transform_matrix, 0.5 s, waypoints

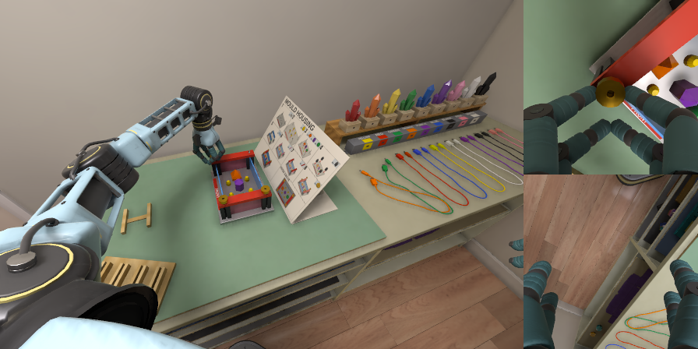R 431 -339 274, 0 0 -100, 24 97 0, 112, tips 19 -66 131, 19 66 131, -19 66 131, -19 -66 131. L 546 454 118, 0 0 -100, 2 -100 0, 23, tips 19 19 131, 19 -20 131, -19 -7 127, -19 7 127. Base. Head 27 45. Camera 126 37 603, 63 32 -71, 45 -89 0
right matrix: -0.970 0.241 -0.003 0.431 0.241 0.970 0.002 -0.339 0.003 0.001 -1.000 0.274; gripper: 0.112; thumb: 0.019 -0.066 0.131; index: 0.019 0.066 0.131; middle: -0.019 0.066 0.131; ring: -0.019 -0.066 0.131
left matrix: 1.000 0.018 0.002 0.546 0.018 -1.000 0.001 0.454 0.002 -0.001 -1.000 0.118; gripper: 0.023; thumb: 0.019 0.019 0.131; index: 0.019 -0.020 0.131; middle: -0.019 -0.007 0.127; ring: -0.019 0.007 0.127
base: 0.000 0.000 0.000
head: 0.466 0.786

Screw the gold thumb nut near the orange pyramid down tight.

right matrix: -0.970 0.241 -0.004 0.431 0.241 0.970 0.002 -0.339 0.004 0.001 -1.000 0.274
left matrix: 0.424 -0.906 -0.002 0.558 -0.906 -0.424 0.003 0.472 -0.003 0.000 -1.000 0.118; gripper: 0.008; thumb: 0.019 0.011 0.129; index: 0.019 -0.007 0.126; ring: -0.019 0.008 0.128
